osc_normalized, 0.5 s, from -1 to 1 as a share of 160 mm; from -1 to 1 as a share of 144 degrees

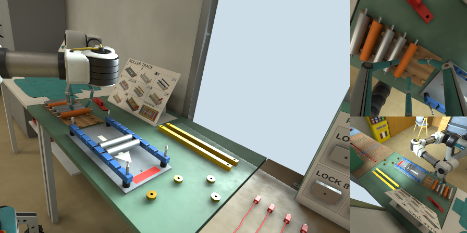R 446 61 68, 0 0 -100, 22 -98 0, 60, tips 0 -37 199, 32 18 200, -32 18 199. Base. Camera 210 -890 453, 62 68 -38, 77 -62 16

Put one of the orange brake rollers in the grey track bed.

[0.001, 0.000, -0.184, 0.000, 0.000, 0.000, 0.31, 0.000, 0.000, 0.000, 0.000, 0.000, 0.000, 0.000, 0.000, 0.000, 0.000, 0.000, 0.000]
